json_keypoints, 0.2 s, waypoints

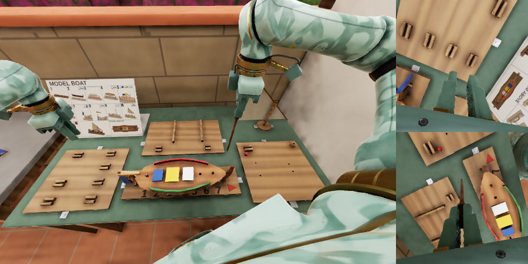R 363 -266 313, 0 -1 -100, -84 54 -1, 6. L 601 253 200, 0 0 -100, 99 -16 0, 16. Base. Head -24 49. Camera 134 -32 568, 60 -27 -75, -41 -91 0
{"right": {"points": [362.1, -265.2, 433.2, 373.5, -273.3, 313.3, 351.5, -259.0, 313.1]}, "left": {"points": [601.5, 252.4, 320.1, 619.1, 250.0, 200.1, 583.7, 255.8, 200.1]}, "base": [0.0, 0.0, 0.000], "head": [-0.421, 0.850]}

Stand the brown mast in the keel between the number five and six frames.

{"right": {"points": [354.0, -212.9, 432.7, 363.8, -217.5, 312.8, 345.9, -207.7, 312.7]}, "left": {"points": [601.5, 252.6, 320.1, 619.1, 250.0, 200.1, 583.6, 255.9, 200.1]}}
